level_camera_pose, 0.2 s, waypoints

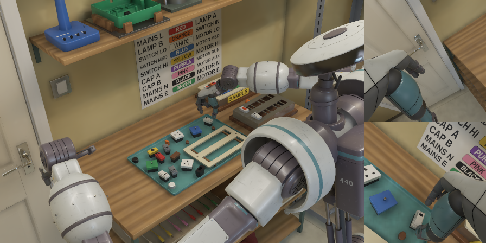R 63 1176 1794, 0 100 0, -77 0 64, 34, tips 21 21 153, 21 95 154, 9 55 92. L -435 960 1053, 0 100 0, 65 0 -76, 119, tips 21 14 152, 30 -130 154, 6 -130 154. Base. Camera 1249, -3 56 83, 100 5 0
R516794699500600500423500564034t500500500i500500500m500500500 L391740513500600500565500424119t500500500i500500500m500500500 B500500500

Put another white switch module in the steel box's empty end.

R516796699500600500423500564034m500499500
